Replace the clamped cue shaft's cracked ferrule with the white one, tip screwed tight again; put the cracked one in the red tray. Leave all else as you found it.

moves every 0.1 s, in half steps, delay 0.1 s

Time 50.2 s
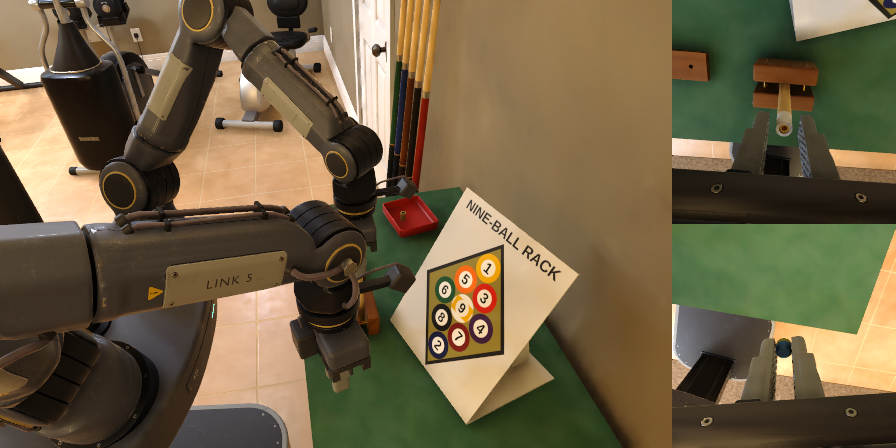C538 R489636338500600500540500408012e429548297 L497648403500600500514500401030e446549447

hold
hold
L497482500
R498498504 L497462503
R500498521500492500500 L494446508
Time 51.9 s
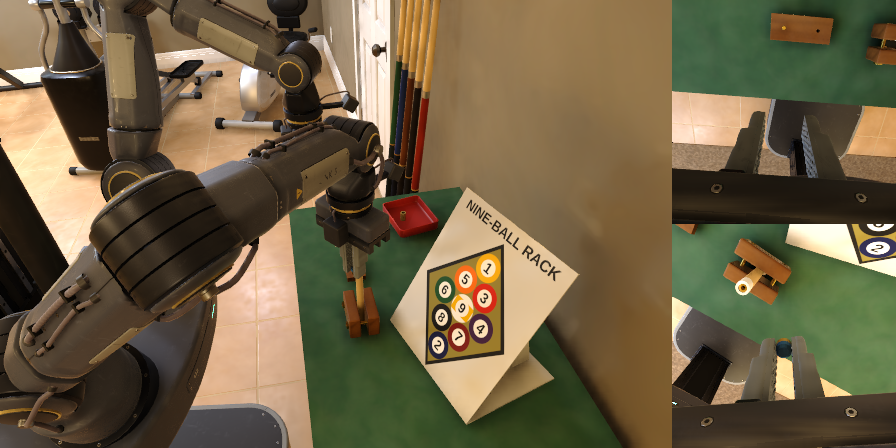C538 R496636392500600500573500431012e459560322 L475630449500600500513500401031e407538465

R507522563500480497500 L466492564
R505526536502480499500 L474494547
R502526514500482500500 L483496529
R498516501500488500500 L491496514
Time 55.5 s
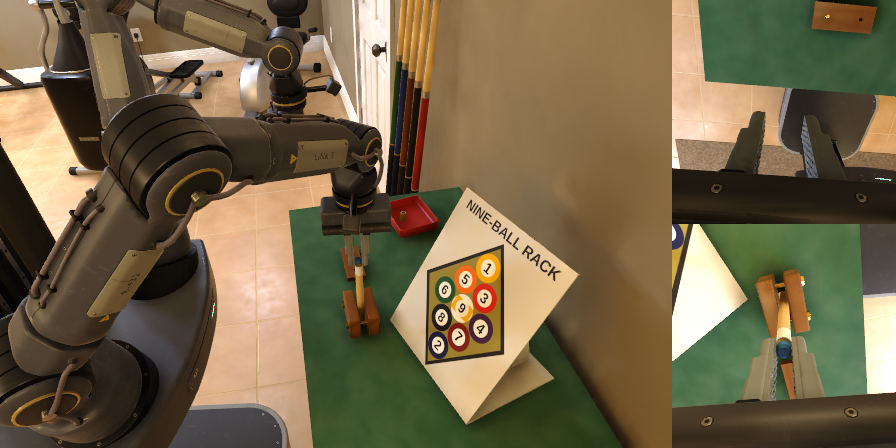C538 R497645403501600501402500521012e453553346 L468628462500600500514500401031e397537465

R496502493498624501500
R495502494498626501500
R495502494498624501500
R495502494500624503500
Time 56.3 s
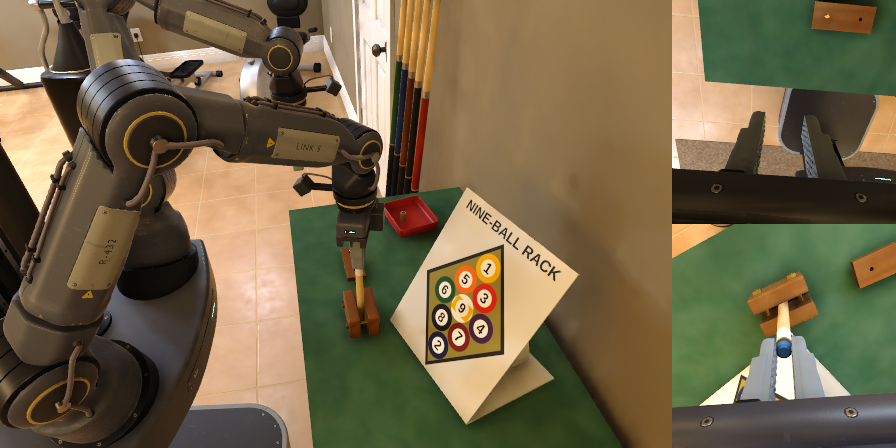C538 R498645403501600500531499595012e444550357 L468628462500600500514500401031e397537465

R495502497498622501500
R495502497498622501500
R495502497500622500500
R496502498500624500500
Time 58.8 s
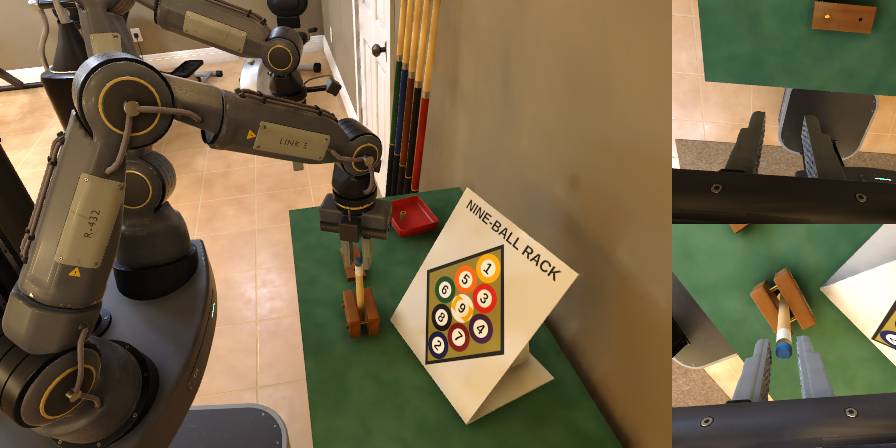C538 R497645403500600500598500481021e436550370 L468628462500600500514500401031e397537465

R497498497500382500500
R497498497500382500500
R499498498500384500500
R499498498500384500500
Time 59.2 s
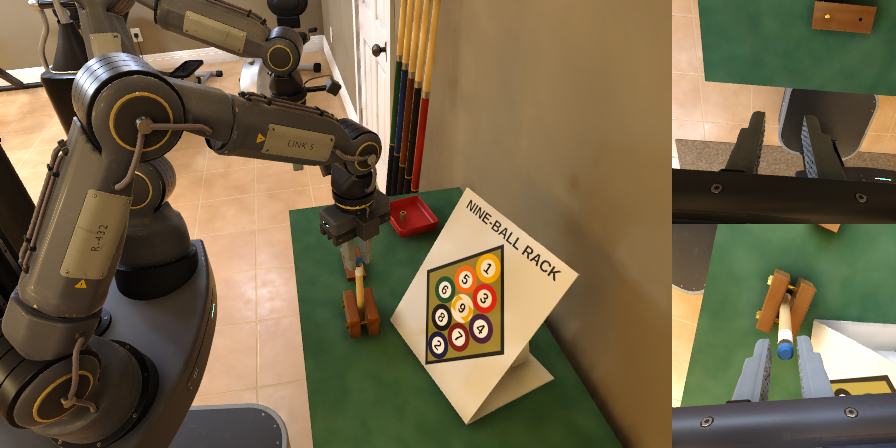C538 R497645403500600500569500572021e442549361 L468628462500600500514500401031e397537465

R499498498500382500500
R499498498500382500500
R497498497500382500500
R497498497500380500500
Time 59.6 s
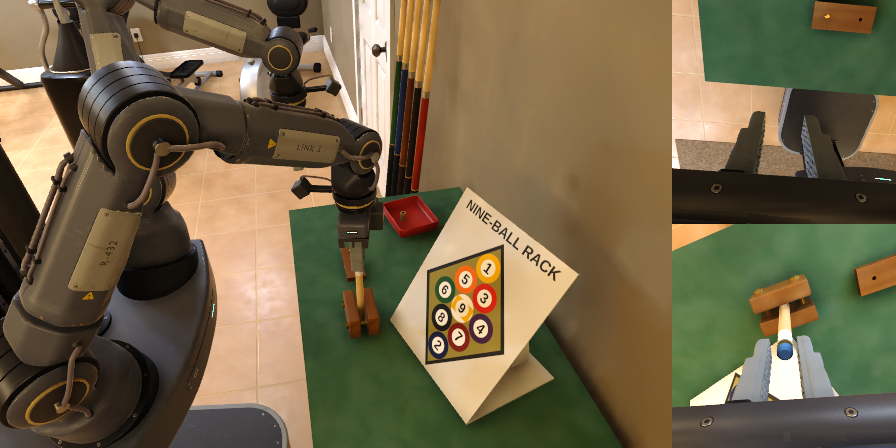C538 R497645403500600500501500600021e445550356 L468628462500600500514500401031e397537465

R497500497500380500500
R499500498500380500500
R499498498500380500500
R499498498500380500500
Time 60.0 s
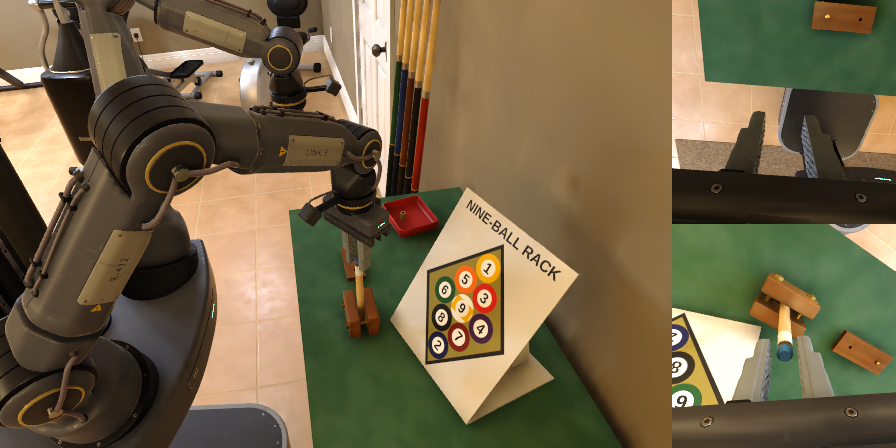C538 R497645403500600500424500565021e450552350 L468628462500600500514500401031e397537465

R499498498500382500500
R499500498500380500500
R497500500500380500500
R496500498500380500500
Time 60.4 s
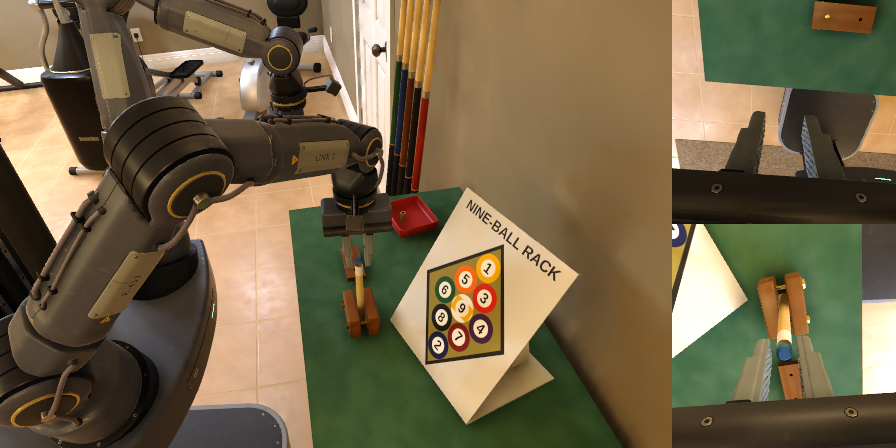C538 R497645403500600500401500483021e455555344 L468628462500600500514500401031e397537465

R499498498500380500500
R499498498500382500500
R499498498502380499500
R497498497500380500500
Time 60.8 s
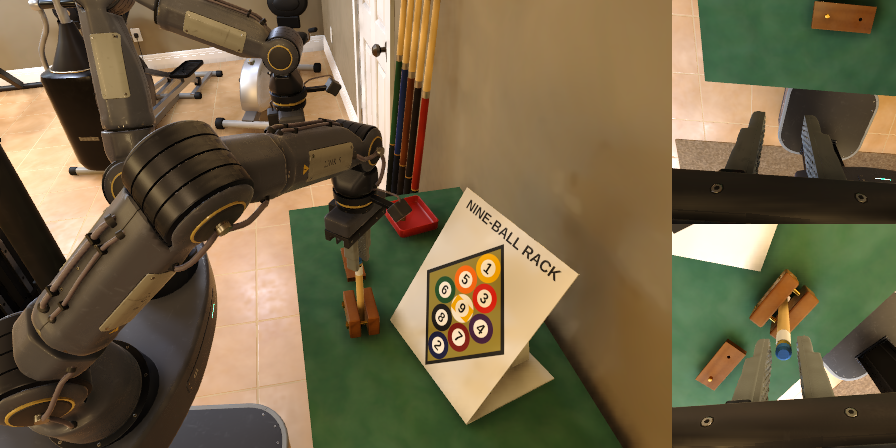C538 R497645403500600500450500414021e460559340 L468628462500600500514500401031e397537465

R499498498500380500500
R499500498500382500500
R499500498502380499500
R499498498500390500479
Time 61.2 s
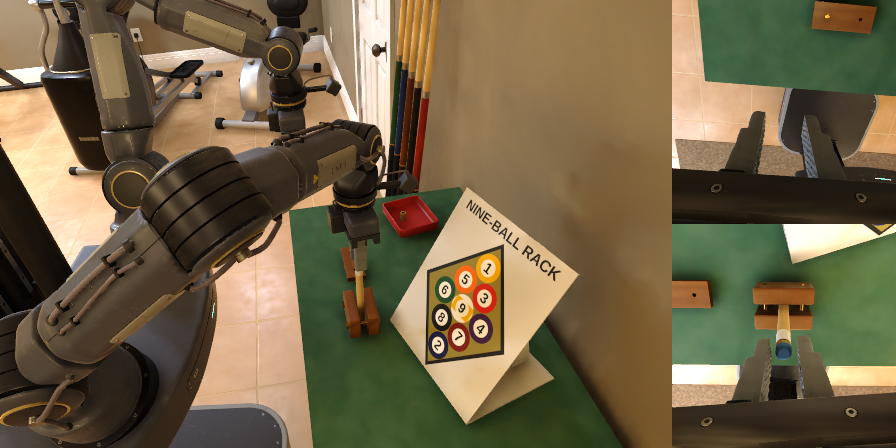C538 R497645403500600500534500406021e464564336 L468628462500600500514500401031e397537465

R499498498500430500500
hold
hold
R499498498500500500500
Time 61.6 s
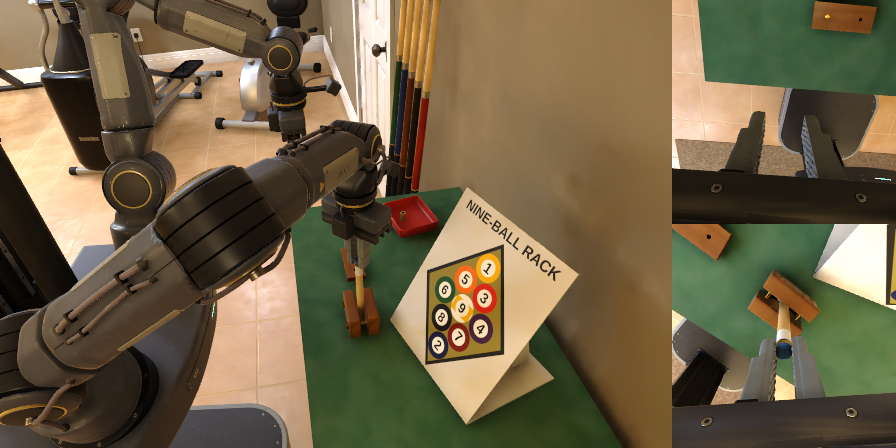C538 R497645403500600500577500437013e466567334 L468628462500600500514500401031e397537465

hold
R499498498500508500500
R499498498500550500500
R499500498500596500500
R499500498500616500500
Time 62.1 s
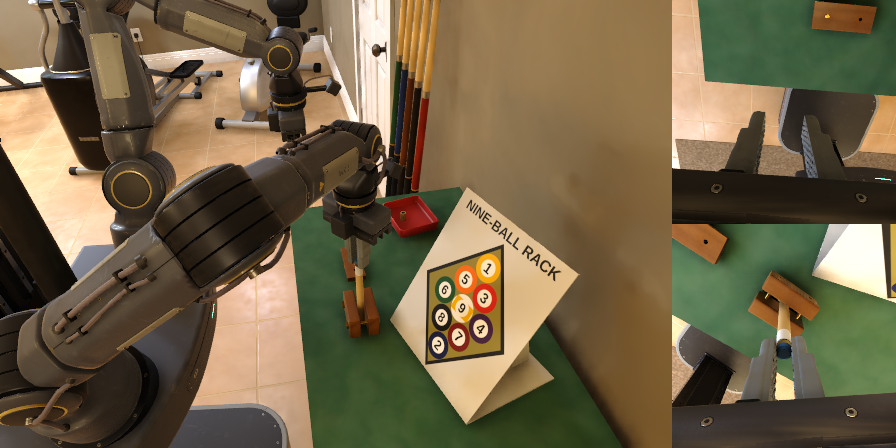C538 R497645403500600500561500420012e465565335 L468628462500600500514500401031e397537465

R499500498500622500500
R497500497499622498500
R497500497499620498500
R497500497499620498500
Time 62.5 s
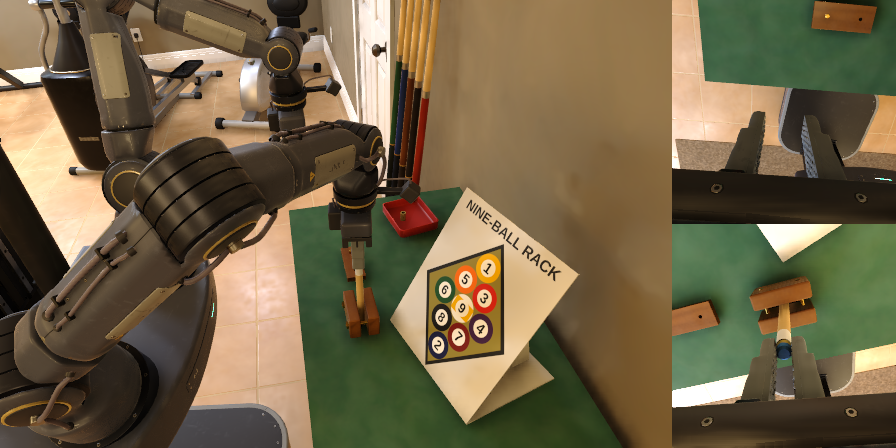C538 R497645403500600500476500403012e460559339 L468628462500600500514500401031e397537465

R499500498500620500500
R499500498500620500500
R499500498500622500500
R499500498500622500500
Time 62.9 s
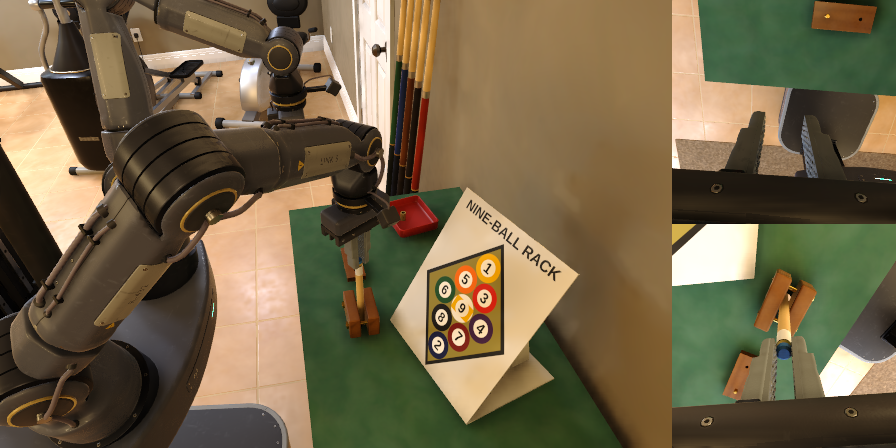C538 R497645403500600500415500447012e457556343 L468628462500600500514500401031e397537465

R499500498500620500500
R497500497500620500500
R497500497500620500500
R497500497500622500500
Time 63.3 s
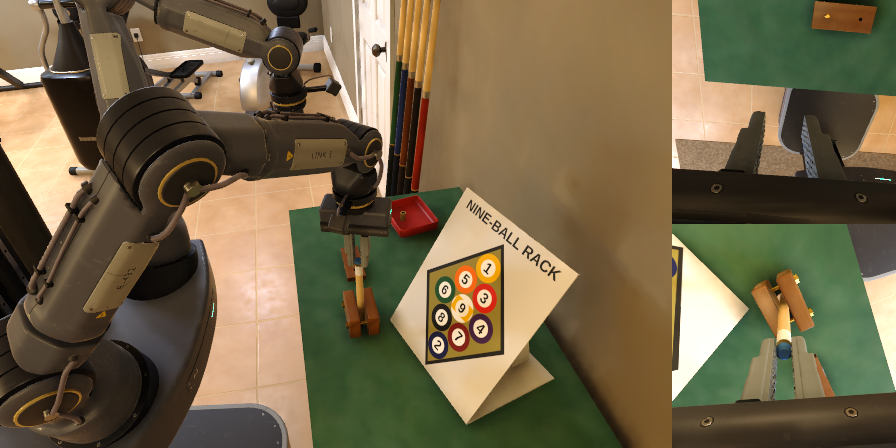C538 R497645403500600500405500532012e452553348 L468628462500600500514500401031e397537465

R499500498498622501500
R499500498498620501500
R499500498500620500500
R499500498500622500500
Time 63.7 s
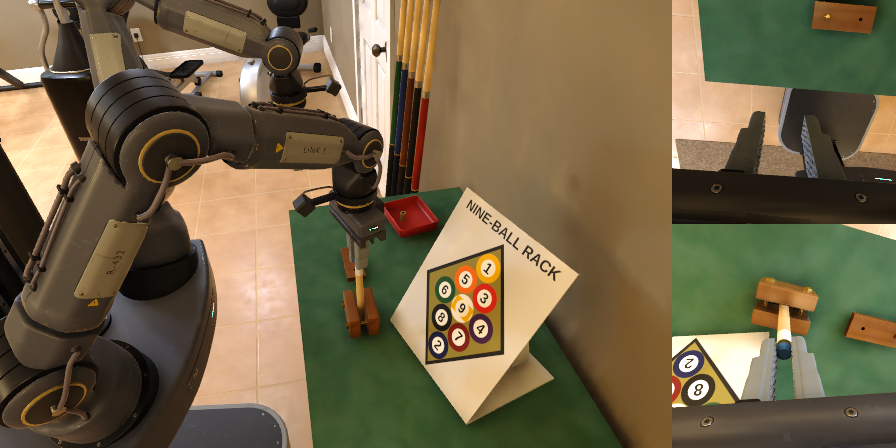C538 R497645403500600500465500594012e447551354 L468628462500600500514500401031e397537465

R499500498500620500500
R499500498499620498500
R499500498499620498500
R499500498500624500500
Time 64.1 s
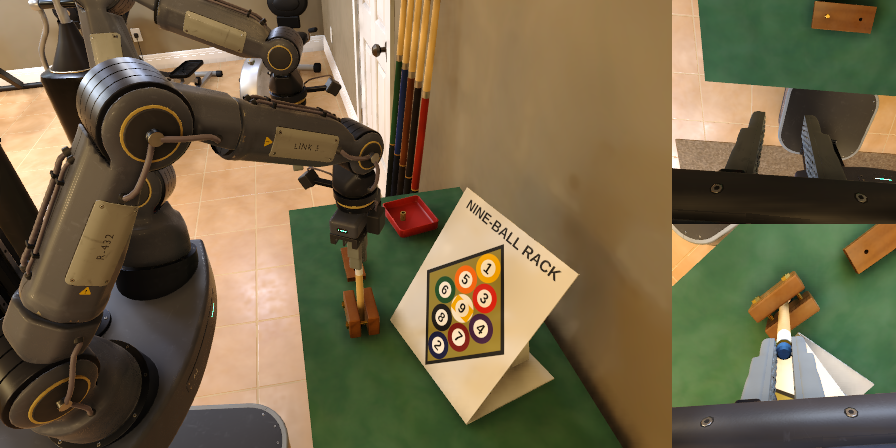C538 R497645403500600500550500587012e442550361 L468628462500600500514500401031e397537465

R499500498500622500500
R499500498500620500500
R499500498499618498500
R499500498499622498500
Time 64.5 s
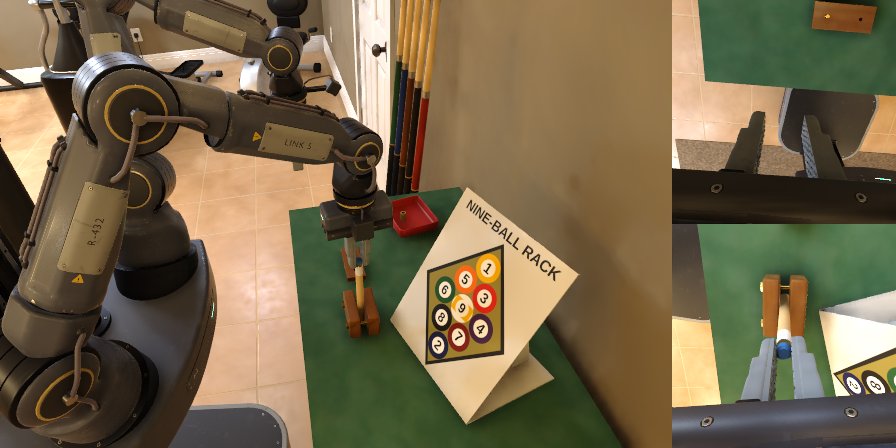C538 R497645403500600500599500515012e437550368 L468628462500600500514500401031e397537465

R499500498500622500500
R499500498500622500500
R497500497500614500500e473518551
R499500498500572500500
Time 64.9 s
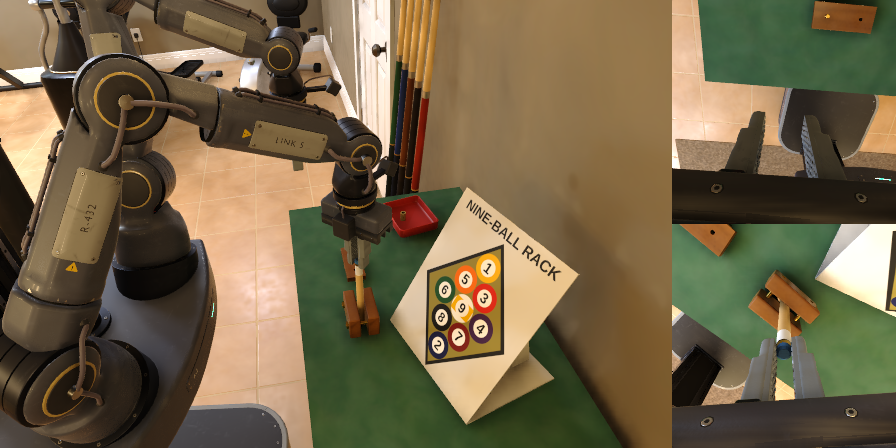C538 R497645403500600500574500432012e432551376 L468628462500600500514500401031e397537465

hold
hold
R499500498499500498500
hold
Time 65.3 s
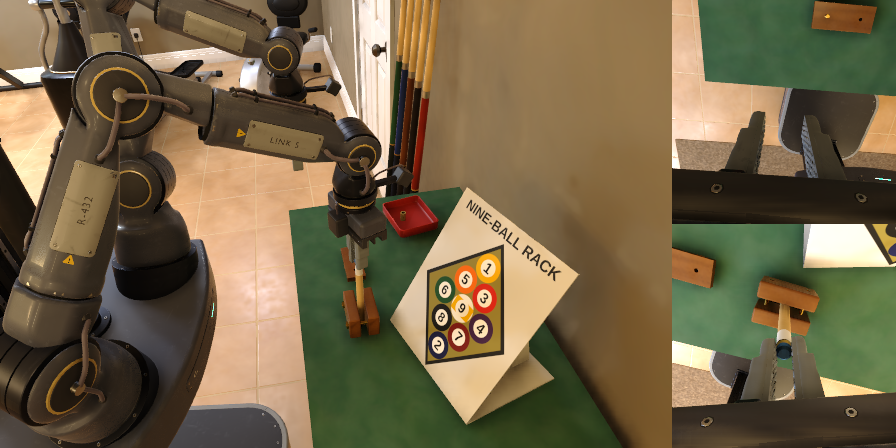C538 R497645403500600500549501413012e430553381 L468628462500600500514500401031e397537465

hold
R499500498500500500510
R499500498500500500509
hold
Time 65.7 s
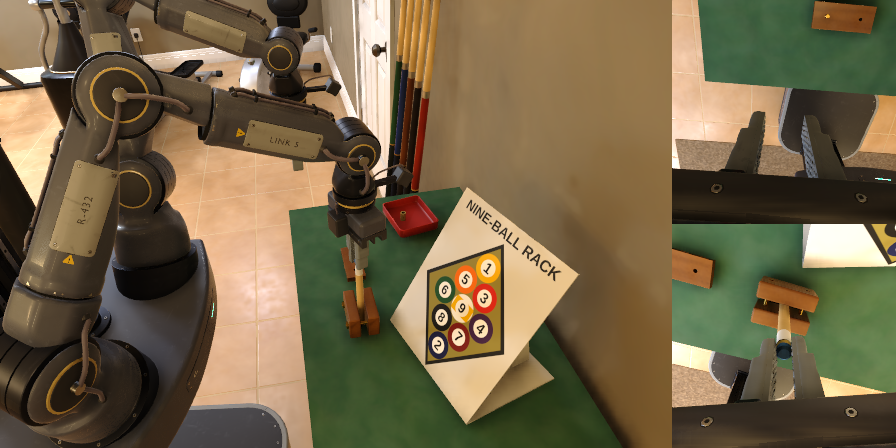C538 R497645403500600500548500413014e430553381 L468628462500600500514500401031e397537465

hold
R497498497500490500500
R497498497500450500500
R497498497500406500500
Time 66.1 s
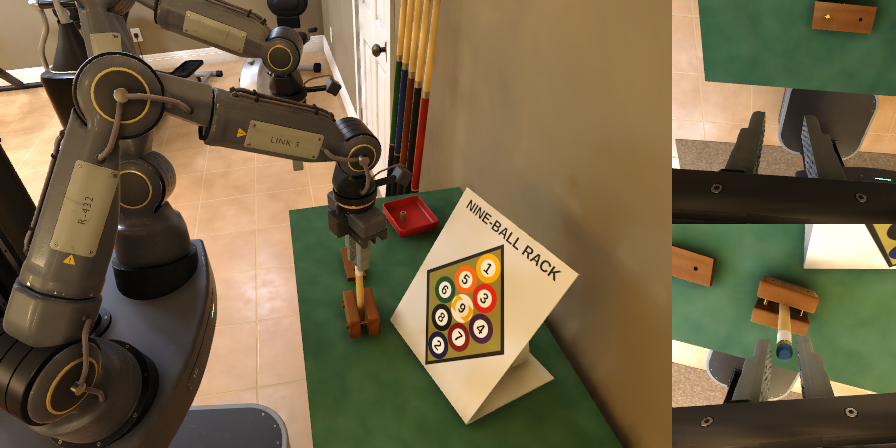C538 R497645403500600500554500416021e430553381 L468628462500600500514500401031e397537465

R497498497500384500500
R499498498502382499500
R499498498502378499500
R497498497500380500500
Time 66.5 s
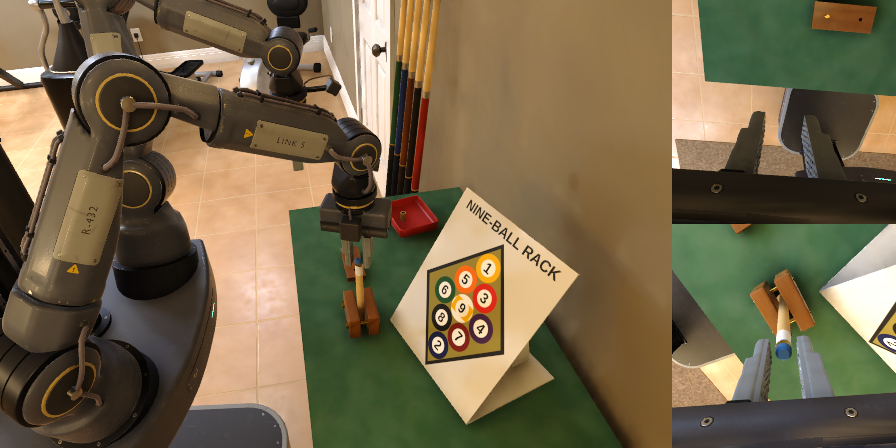C538 R497645403501600500600499494021e435550371 L468628462500600500514500401031e397537465

R497498497500378500500
R499498498500382500500
R497498500500382500500
R497498500500378500500
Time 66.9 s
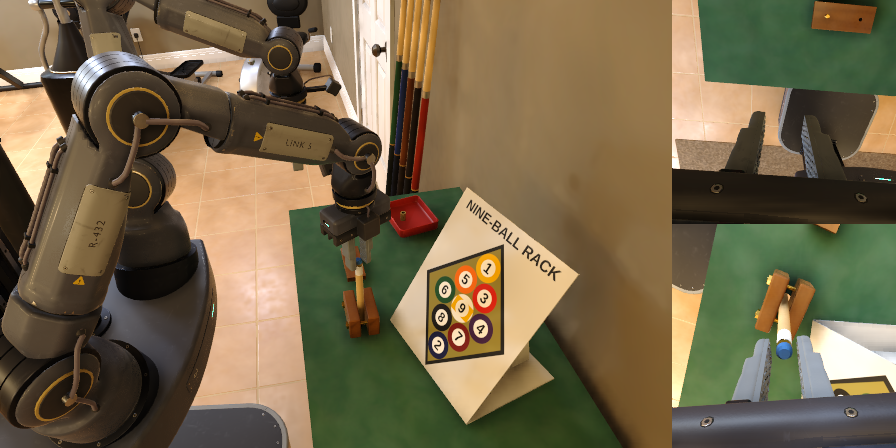C538 R497645403501600500576500565021e439549365 L468628462500600500514500401031e397537465

R499498498500378500500
R499498496500378500500
R497498497500380500500
R497500500500380500500
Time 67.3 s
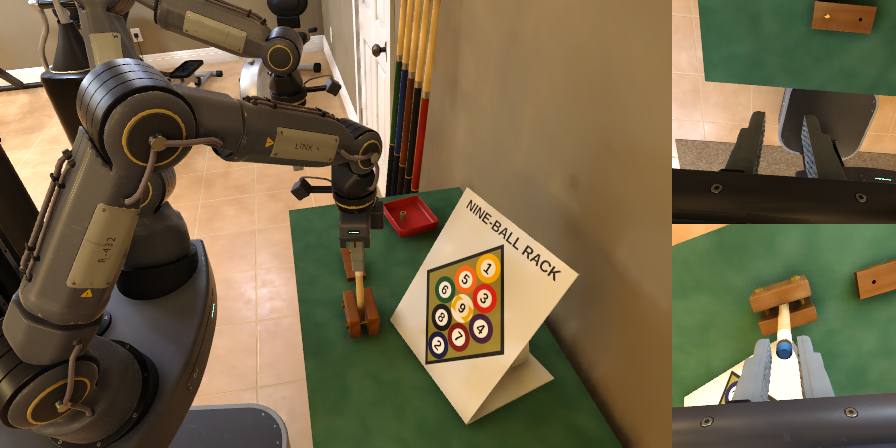C538 R497645403501600500496500600021e444550358 L468628462500600500514500401031e397537465

R499500498500382500500
R499498498500382500500
R497498497500380500500
R497498497500380500500
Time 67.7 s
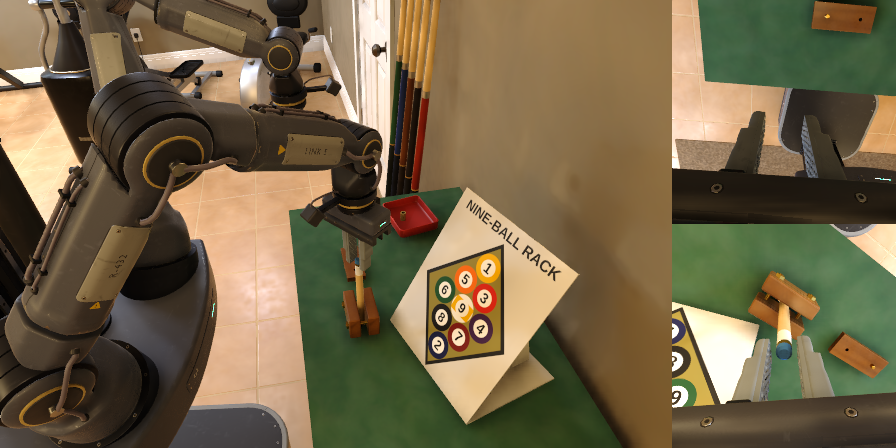C538 R497645403500600500421500561021e449551352 L468628462500600500514500401031e397537465

R499498498500380500500
R499498498500380500500
R499500498500382500500
R497500497500380500500
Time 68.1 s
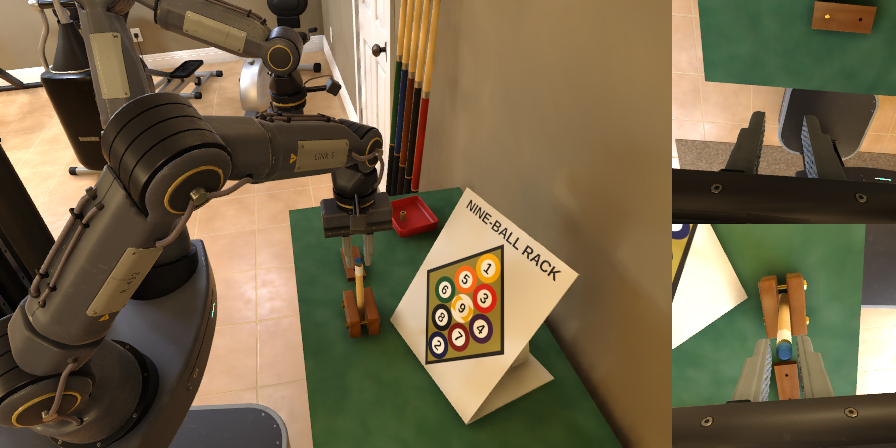C538 R497645403500600500405500467021e455555345 L468628462500600500514500401031e397537465

R497500500500378500500
R497498500500380500500
R499498498500380500500
R499498498502378499500
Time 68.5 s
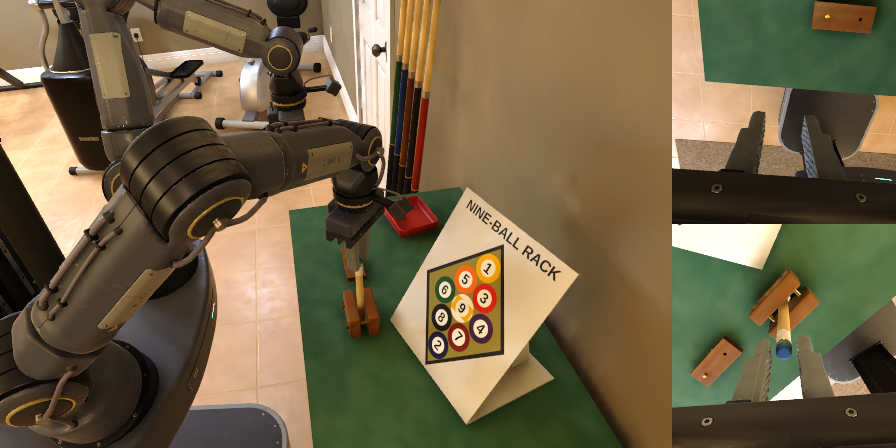C538 R497645403500600500455500410021e458558341 L468628462500600500514500401031e397537465

R497500497502380499500
R497498497500380500500
R499498498500380500500
R499498498500388500479
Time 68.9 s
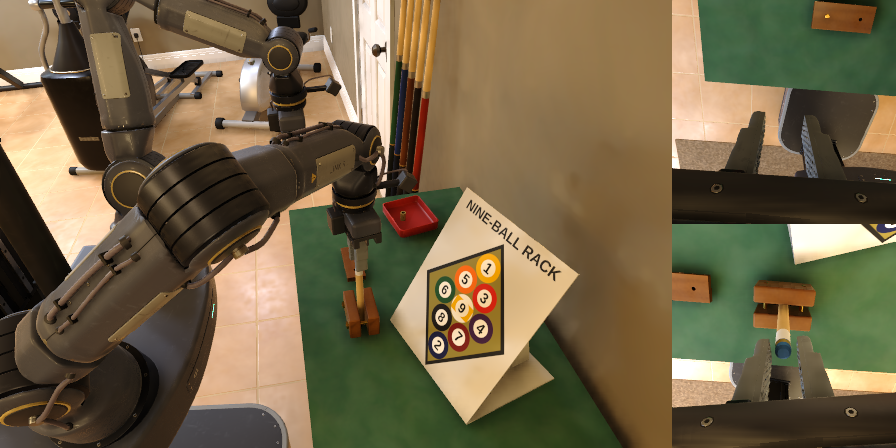C538 R497645403500600500541500409021e463562337 L468628462500600500514500401031e397537465

R499500498500428500500
R499500498500474500500
hold
R499500498500508500500
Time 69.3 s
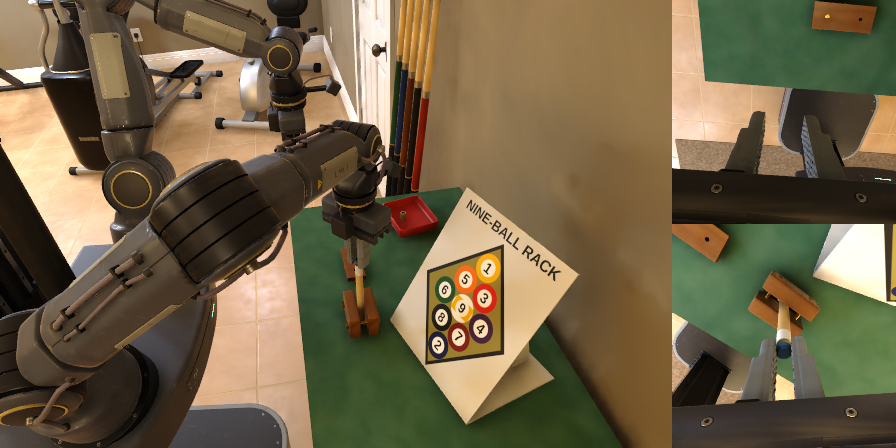C538 R497645403500600500576500434012e465565335 L468628462500600500514500401031e397537465

R499500498500550500500
R499500498500594500500
R499500498500618500500
R499500498500620500500
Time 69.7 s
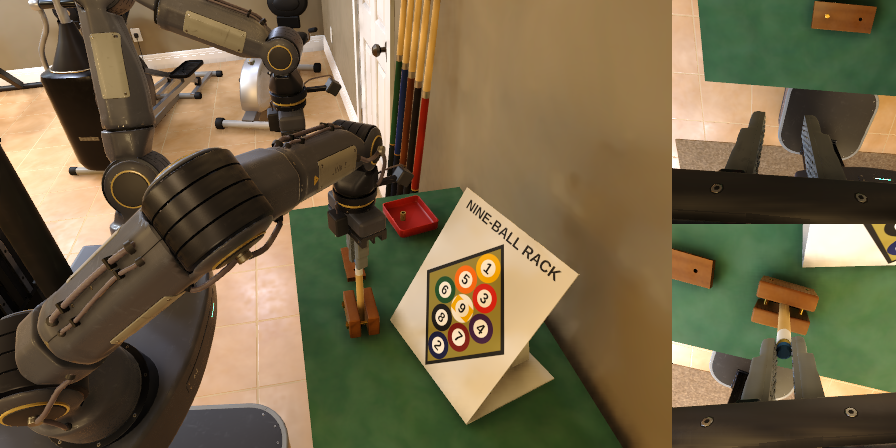C538 R497645403500600500528500404012e463562337 L468628462500600500514500401031e397537465

R499500498500622500500
R499500498499620498500
R499500498499622498500
R499500498500620500500
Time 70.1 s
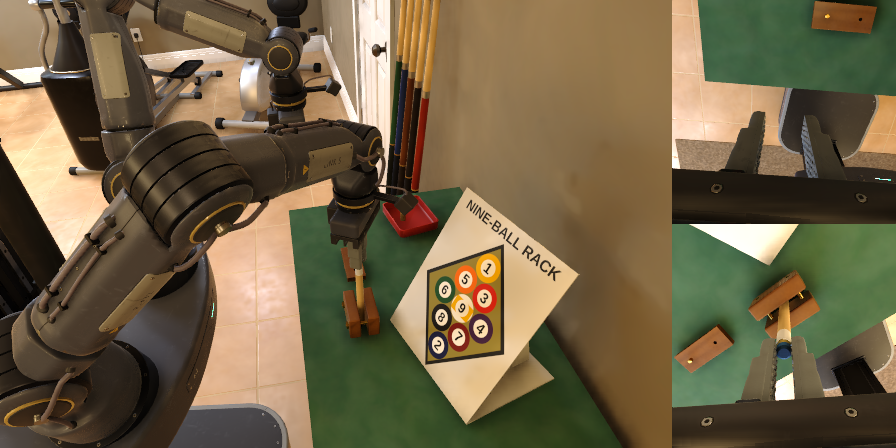C538 R497645403500600500454500411012e459558340 L468628462500600500514500401031e397537465

R497500497500624500500
R497500497500620500500
R497500497500620500500
R497500497498622501500
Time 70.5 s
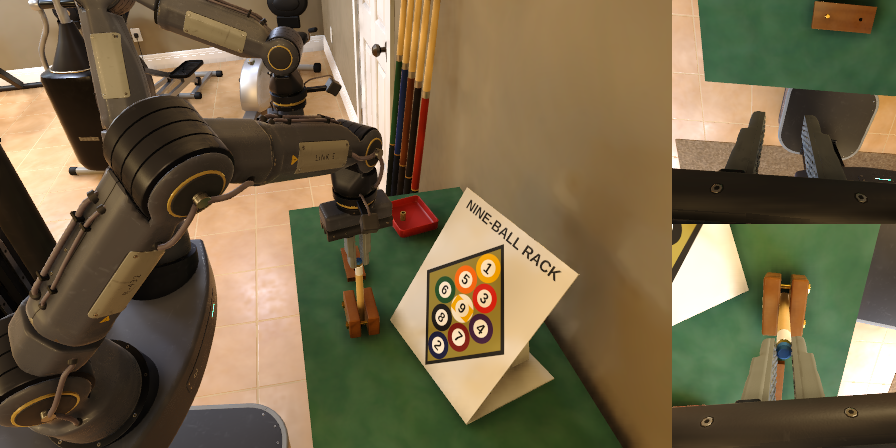C538 R497645403500600501402500480012e454555345 L468628462500600500514500401031e397537465

R497500497498622501500
R497500497500620500500
R497500497500622500500
R497500497500624500500
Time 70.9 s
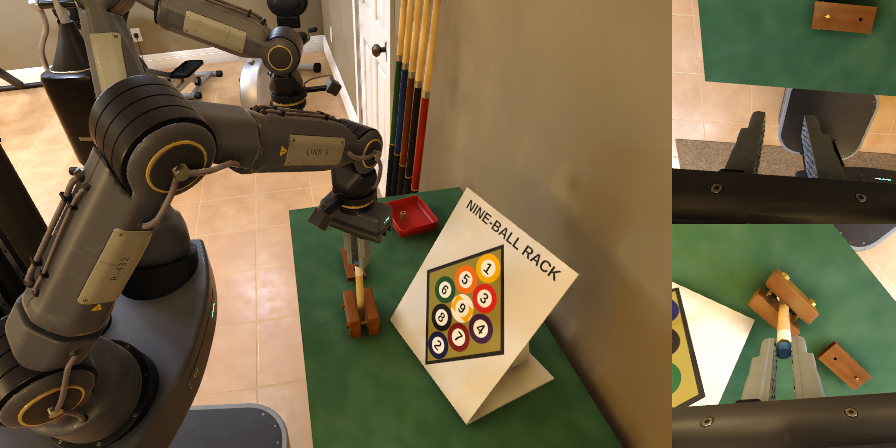C538 R497645403500600500424500565012e450552350 L468628462500600500514500401031e397537465

R497500497498618501500
R497500497498620501500
R497500497500620500500
R497500497500620500500
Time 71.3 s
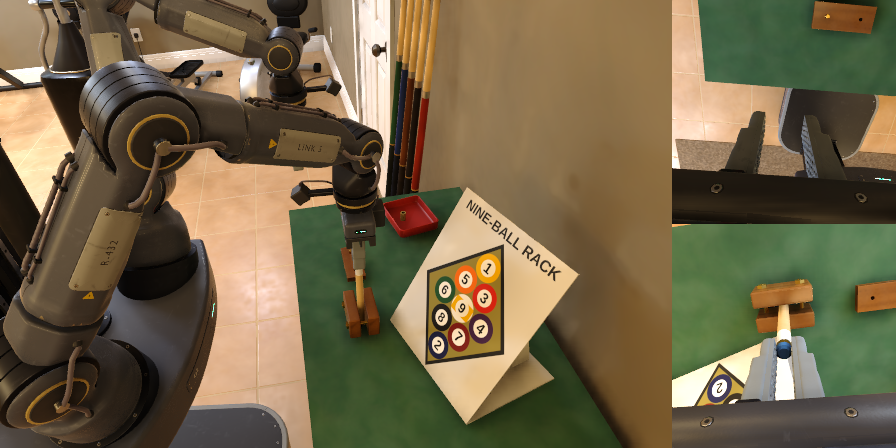C538 R497645403500600500512500599012e444550358 L468628462500600500514500401031e397537465

R497500497500622500500
R497500497500622500500
R499500498498622501500
R499500498498622501500
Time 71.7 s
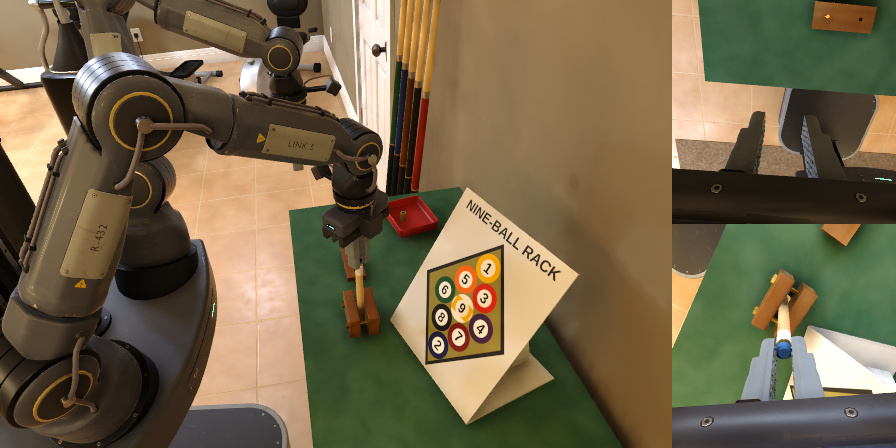C538 R497645403500600501578500563012e440549364 L468628462500600500514500401031e397537465

R499500498499622498500
R499500498499620498500
R499500498500620500500
R499500498500620500500
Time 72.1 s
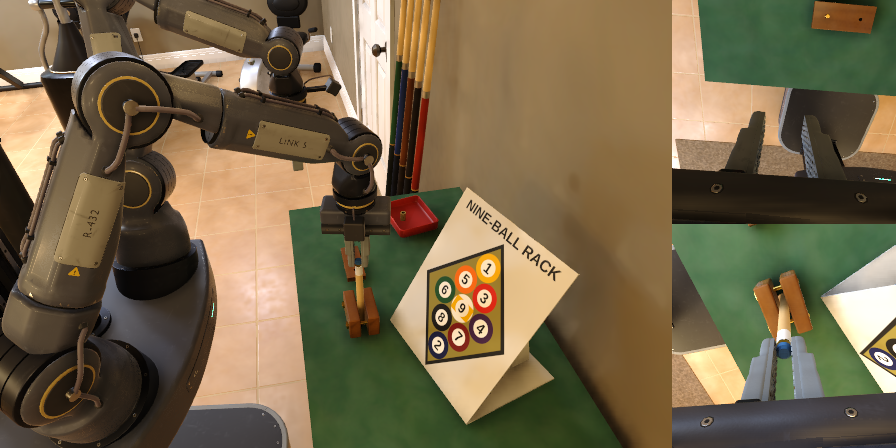C538 R497645403500600500597500478012e435550371 L468628462500600500514500401031e397537465

R499500498500620500500e474516547
R499500498500614500500e468526560
R499500498499574498500
hold
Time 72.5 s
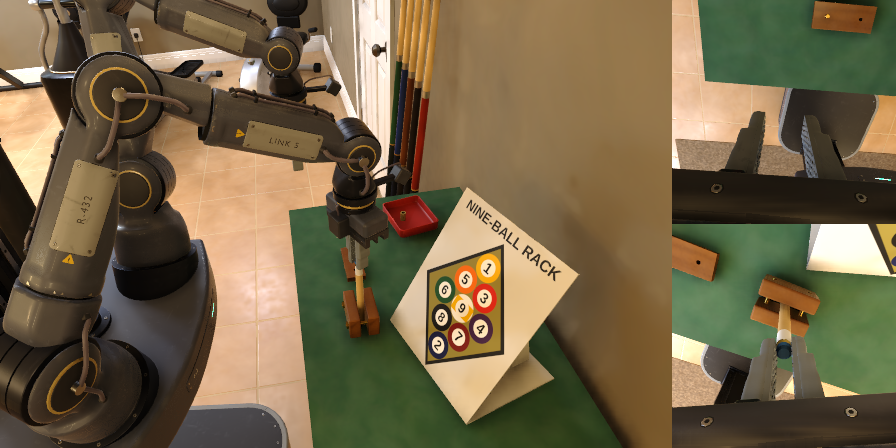C538 R497645403500600501550501414012e429553381 L468628462500600500514500401031e397537465

hold
hold
R499500498500500500510
R499500498500500500509
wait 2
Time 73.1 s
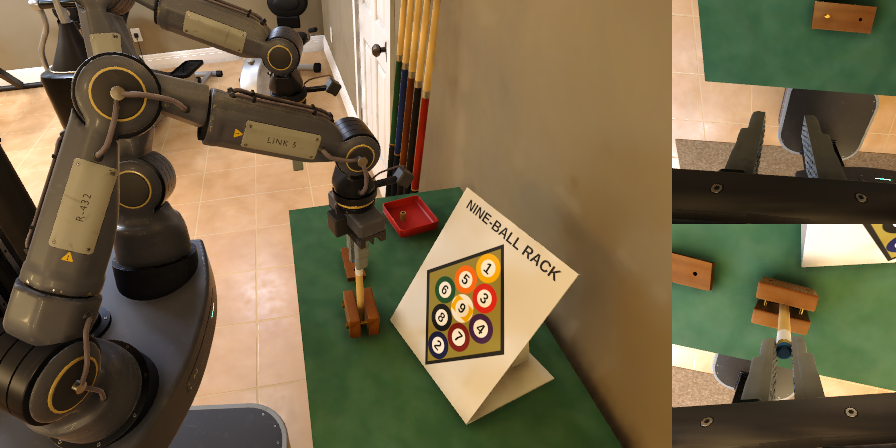C538 R497645403500600500546500411012e428555383 L468628462500600500514500401031e397538465

hold
hold
R497498497500492500500
R497498497500452500500
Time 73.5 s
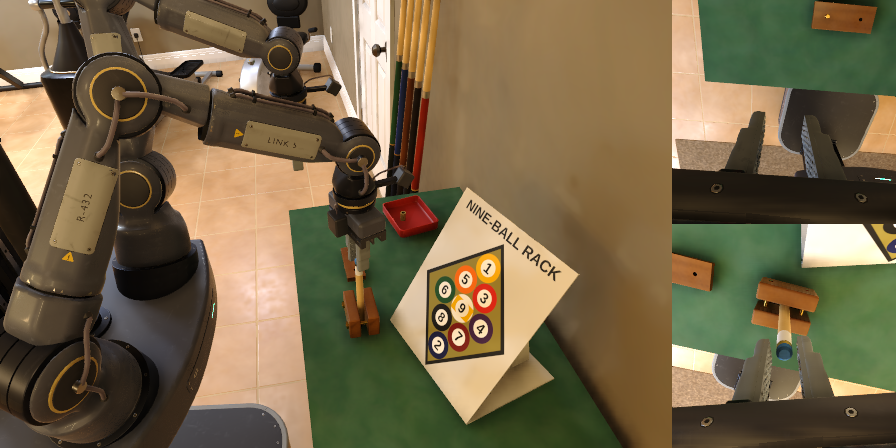C538 R497645403500600500546500411021e428555384 L468628462500600500514500401031e397538465

R497498497500406500500
R499498498500384500500
R499498498500380500500
R499498498502382499500
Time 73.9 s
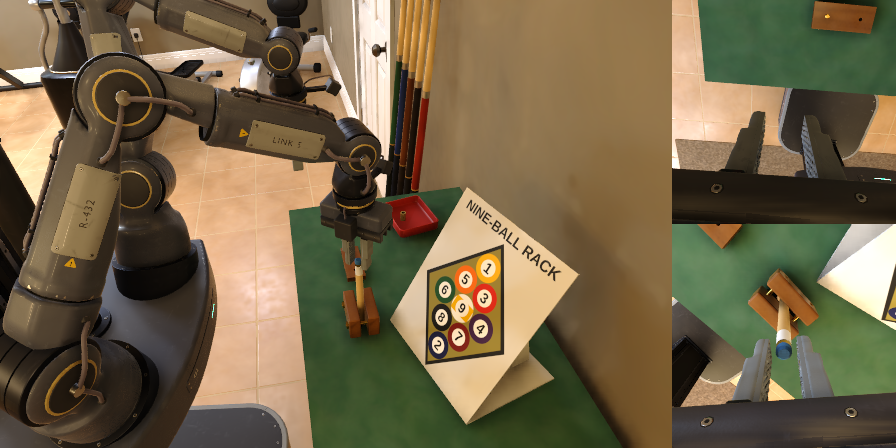C538 R497645403500600499591500459021e431552378 L468628462500600500514500401031e397538465

R499498498503380500500
R497498497500378500500
R497498497500382500500
R497498500500380500500
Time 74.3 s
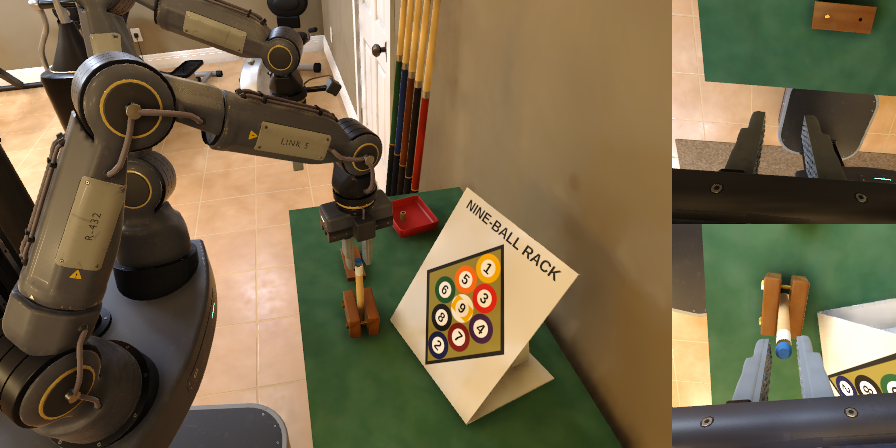C538 R497645403500600500584500554021e437550368 L468628462500600500514500401031e397538465

R499498498500380500500
R499498498500382500500
R497498497500378500500
R497498497500382500500
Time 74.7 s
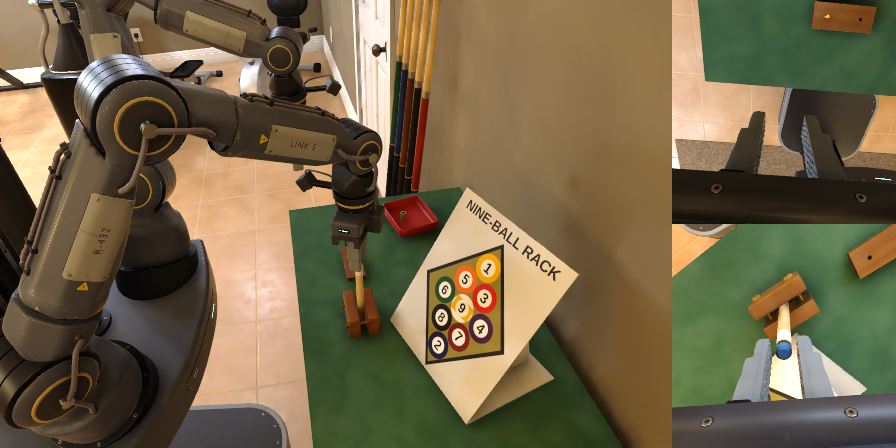C538 R497645403500600500513500599021e442550360 L468628462500600500514500401031e397538465

R497500497500380500500e522504473
R499500498500382500500
R499498498500382500500
R499498498500380500500
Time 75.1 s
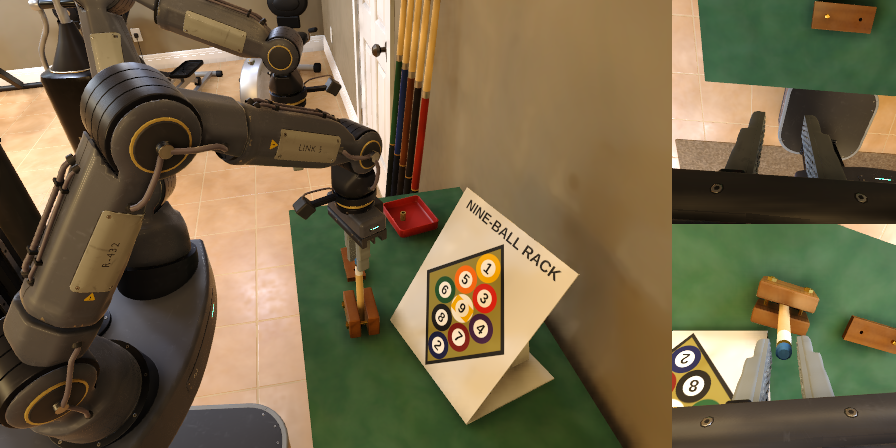C538 R497645403500600500432500574021e447551354 L468628462500600500514500401031e397537465

R497498497500380500500
R497498497500378500500
R499498498500378500500
R499500498500380500500
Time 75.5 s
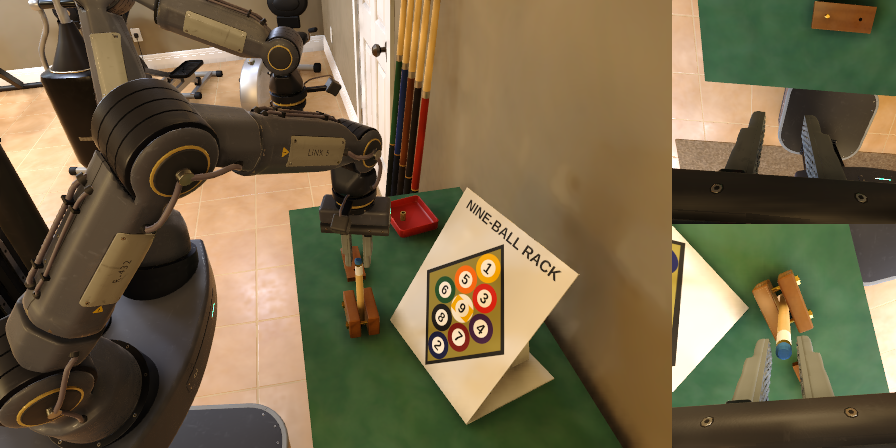C538 R497645403500600500400500505021e451552350 L468628462500600500514500401031e397537465

R499500498500382500500
R497500497500380500500
R497498497500380500500
R499498498500378500500
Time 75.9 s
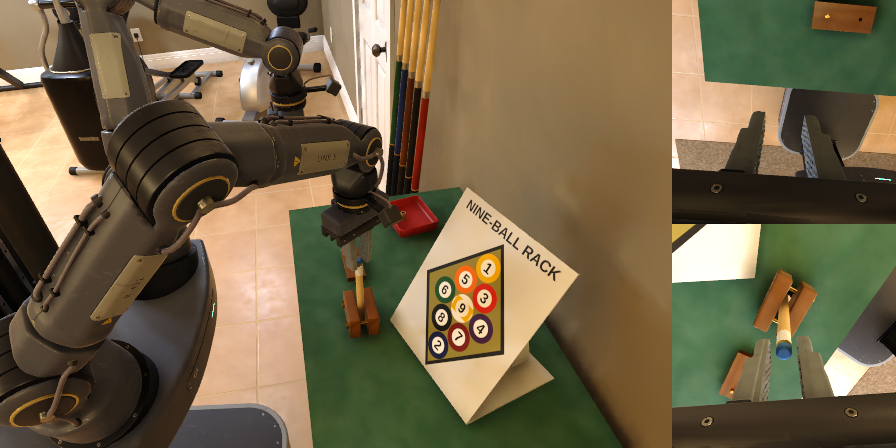C538 R497645403500600500432500427021e455555344 L468628462500600500514500401031e397537465

R499498498500380500500
R499500498500378500500
R497500500500388500479
R497500500500428500500
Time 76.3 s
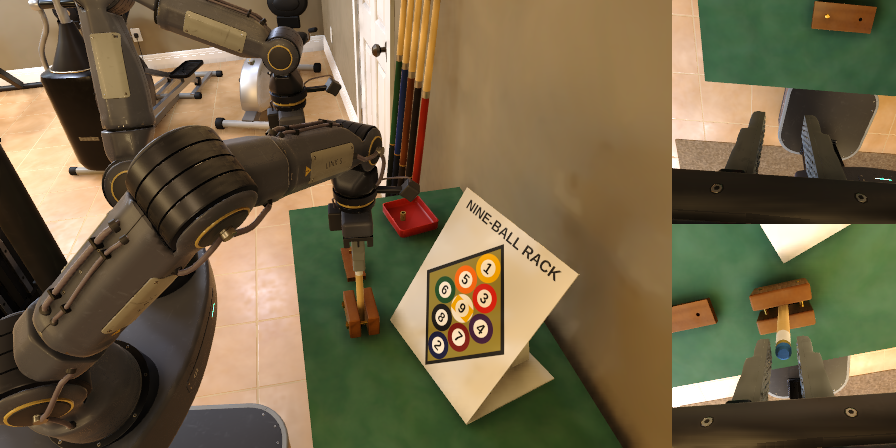C538 R497645403500600499522499402021e461560339 L468628462500600500514500401031e397537465

hold
R497498497
hold
hold
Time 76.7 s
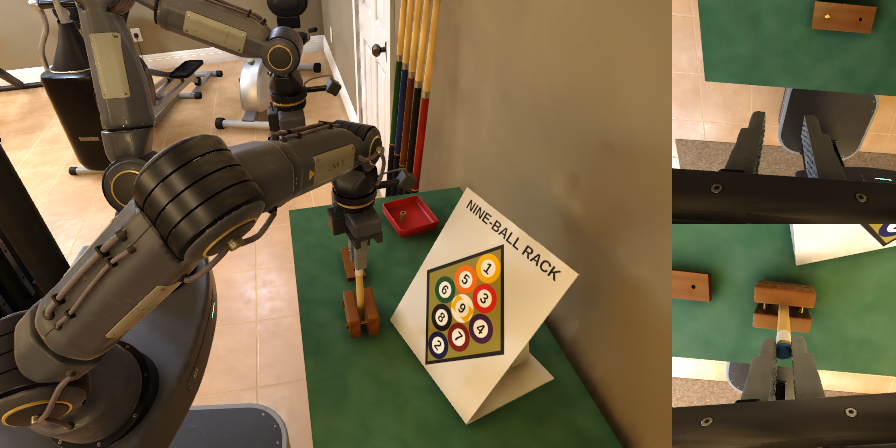C538 R497645403500600500533499406012e462561338 L468628462500600500514500401031e397537465

R497498497501508502500
R497498497500550500500
R497498497500594500500
R497498497500616500500
